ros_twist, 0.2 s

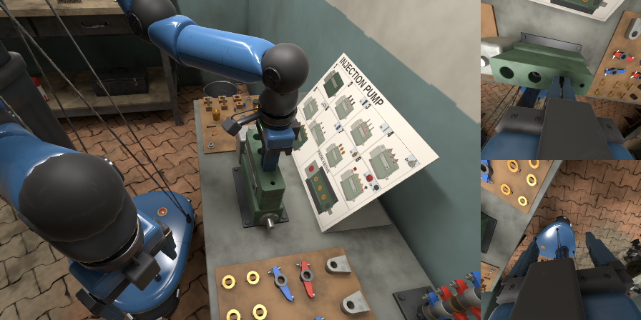R 333 -360 182, 0 0 -100, -50 -87 0, 94. L 526 -101 174, 0 0 -100, 24 -97 0, 8. Base. Camera 476 -474 590, -2 67 -74, 100 7 3

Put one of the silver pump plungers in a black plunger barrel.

right_twist: {linear: {x: 0.000, y: 0.000, z: 0.000}, angular: {x: 0.00, y: 0.00, z: 0.00}}
right_gripper: {position: 0.094}
left_twist: {linear: {x: 0.000, y: 0.000, z: 0.000}, angular: {x: 0.00, y: 0.00, z: 0.00}}
left_gripper: {position: 0.023}
cmd_vel: {linear: {x: 0.000, y: 0.000}, angular: {z: 0.00}}
